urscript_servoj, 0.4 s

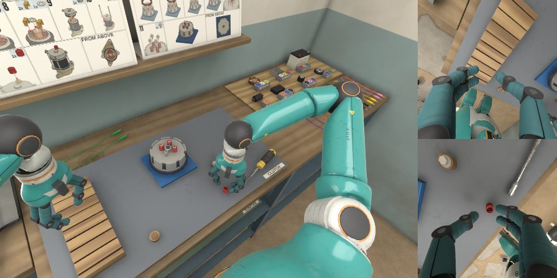R joints 137 84 -100 136 -76 76 42, 375 -197 60, -1 0 -100, -82 -57 1, 30, tips 0 -24 146, 12 22 147, -12 23 147. L joints 129 77 -71 106 -69 102 1, 479 208 185, 0 0 -100, 50 -87 0, 30, tips 0 24 145, 12 -23 147, -12 -23 147. Torso joints 345. Base. Camera 130 133 692, 50 -47 -73, -60 -79 9
servoj([2.3990, 1.4634, -1.7410, 2.3754, -1.3234, 1.3201, 0.7335]) # right
rq_move(195) # right
set_thumb([0.000, -0.024, 0.146]) # right
set_index([0.012, 0.022, 0.147]) # right
set_middle([-0.012, 0.023, 0.147]) # right
servoj([2.2442, 1.3378, -1.2453, 1.8493, -1.1980, 1.7729, 0.0156]) # left
rq_move(195) # left
set_thumb([0.000, 0.024, 0.145]) # left
set_index([0.012, -0.023, 0.147]) # left
set_middle([-0.012, -0.023, 0.147]) # left
set_torso([0.345])
set_base([0.000, 0.000, 0.0000])

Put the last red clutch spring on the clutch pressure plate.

servoj([2.3864, 1.4665, -1.7650, 2.3728, -1.3418, 1.3001, 0.8624]) # right
rq_move(217) # right
set_thumb([0.000, -0.019, 0.146]) # right
set_index([0.012, 0.016, 0.147]) # right
set_middle([-0.012, 0.017, 0.147]) # right
set_index([0.012, -0.022, 0.147]) # left
